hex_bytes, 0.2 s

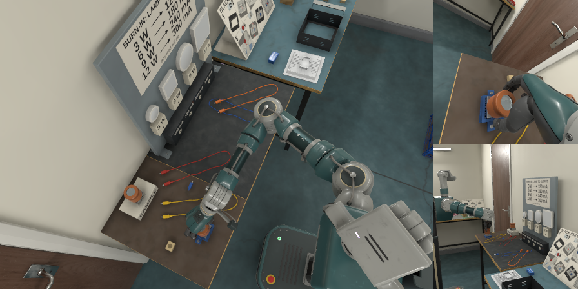R -131 1102 166, 1 100 1, -81 1 -59, 64, tips 15 7 124, 23 86 125, 6 86 125, -10 40 65, -22 39 59. Base. Camera 1185, -6 91 42, 100 7 0

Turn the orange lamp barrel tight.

7F88057F67FD7EA46753B8008008008008008008008008008007FF80C800800800800800800
